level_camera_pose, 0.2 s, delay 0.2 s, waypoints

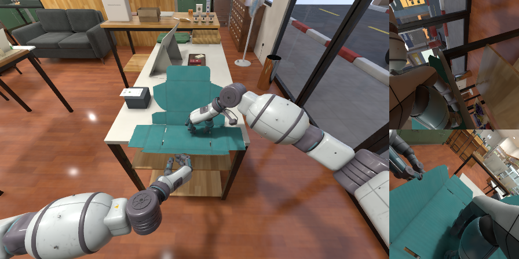R 24 548 504, -2 98 17, -100 -2 3, 34, tips 21 30 153, 29 84 154, 5 85 154. L -82 552 341, -28 35 89, -96 -5 -28, 4, tips 21 -46 153, 30 -70 155, 6 -70 154. Base. Head 0 47. Camera 1373, 0 73 68, 100 0 0
R506637376498598517400498503034t500500500i500500500m500500500 L479638335472535589404495472004t500500500i500500500m500500500 B500500500 E500500

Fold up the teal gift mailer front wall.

R506640376499598518400498504034i501503501m501500500 L480632341474535590404495474004i500500499m500499500 E499500
